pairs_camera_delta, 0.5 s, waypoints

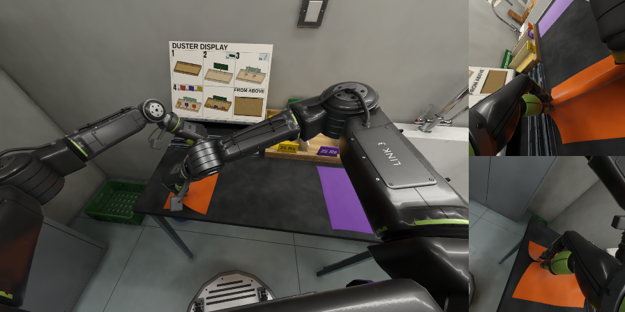R -165 116 507, -1 65 76, -94 -26 21, 0, tips 13 38 126, 23 48 125, 7 51 126, -10 41 58, -22 41 52. L -130 -22 634, 3 53 85, -100 7 -1, 0, tips 14 -40 126, 24 -50 126, 7 -52 127, -10 -42 56, -22 -42 51. Base. Head -8 47. Camera 508, 0 -68 -73

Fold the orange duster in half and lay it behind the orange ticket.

R: position x=+0 y=+0 z=+0 grip=+1 thumb thumb_x=+3 thumb_y=+23 thumb_z=-9 index index_x=-3 index_y=-10 index_z=-4 middle middle_x=-1 middle_y=-10 middle_z=-5 ring ring_x=+0 ring_y=+2 ring_z=-2 little little_x=+0 little_y=+1 little_z=-2 | L: position x=+0 y=+1 z=+1 thumb thumb_x=+3 thumb_y=-24 thumb_z=-8 index index_x=-3 index_y=+10 index_z=-4 middle middle_x=-2 middle_y=+12 middle_z=-6 ring ring_x=+0 ring_y=-1 ring_z=-1 little little_x=+0 little_y=+0 little_z=+0 | base forward=+0 left=+0 turn_left=+0.0
